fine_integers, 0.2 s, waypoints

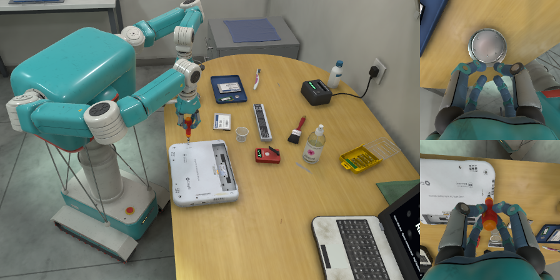R 478 18 885, -1 2 -100, 13 99 2, 17, tips 0 -15 122, 14 0 122, 0 15 122, -16 0 122. L 313 290 840, 0 0 -100, 57 -82 0, 22, tips 0 18 123, 18 0 123, 0 -18 123, -18 0 123. Base. Camera 921 -764 1674, -30 65 -69, 90 44 3
47791,1790,88483,-1978,-31250,-303,1661,0,-1548,12156,1400,0,12199,0,1453,12208,-1617,0,12206,31337,29018,84018,-29958,-9348,-7,2183,0,1774,12342,1782,0,12287,0,-1750,12339,-1804,0,12310,0,0,0

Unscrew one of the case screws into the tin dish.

47783,1871,88442,-9395,-29849,-211,187,100,1444,9856,-2600,600,8499,400,-2548,8456,2268,800,8871,31333,28996,84014,-29963,-9346,-17,2176,0,1716,12353,1769,0,12291,0,-1783,12352,-1795,0,12314,0,0,-1
